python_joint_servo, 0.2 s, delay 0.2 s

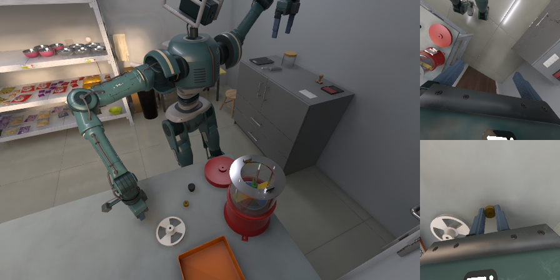R joints 68 90 -106 89 91 -51 -92, 303 -567 36, 1 0 -100, -100 0 -1, 22. L joints -8 134 48 98 -38 109 -140, 317 269 568, 0 0 -100, 0 100 0, 110. Torso joints 466. Base. Camera 763 -653 775, -52 54 -66, 72 70 1
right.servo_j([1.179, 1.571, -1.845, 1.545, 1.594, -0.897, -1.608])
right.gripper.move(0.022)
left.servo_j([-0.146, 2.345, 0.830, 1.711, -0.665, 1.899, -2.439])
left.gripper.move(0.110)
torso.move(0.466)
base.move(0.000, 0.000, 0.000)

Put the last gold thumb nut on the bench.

right.servo_j([1.165, 1.566, -1.854, 1.529, 1.604, -0.873, -1.605])
right.gripper.move(0.000)
